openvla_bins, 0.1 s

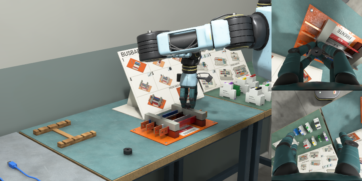R 551 -218 1948, 0 96 30, -94 10 -32, 112, tips 19 -66 131, 19 66 131, -19 66 131, -19 -66 131. L 211 55 1784, 1 96 30, -31 28 -91, 3, tips 19 9 130, 19 -11 131, -19 -9 131, -19 9 131. Base. Camera 1511, 0 -95 -30

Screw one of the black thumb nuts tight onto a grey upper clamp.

128 128 128 128 128 128 255 128 128 128 128 128 128 128 128 128 128 128 128 128 128 128 128 128 128 19 128 130 128 128 125 128 128 126 128 128 130 128 128 128 128
